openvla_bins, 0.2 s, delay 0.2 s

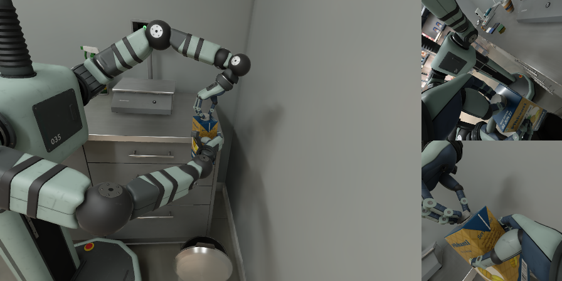R -17 -24 806, -43 -42 80, 90 -16 40, 66, tips 12 -2 105, 17 76 106, 3 77 105, -11 77 102. L -20 -98 780, -9 86 50, 98 0 18, 20, tips 15 -23 104, 13 -56 105, 2 -55 105, -11 -48 102. Camera 1395, 9 -86 -50

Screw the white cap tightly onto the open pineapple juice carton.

128 128 128 128 128 128 162 128 128 128 128 128 128 128 128 128 128 128 128 128 128 127 125 162 147 10 127 129 128 128 128 127 128 128 128 128 128 128
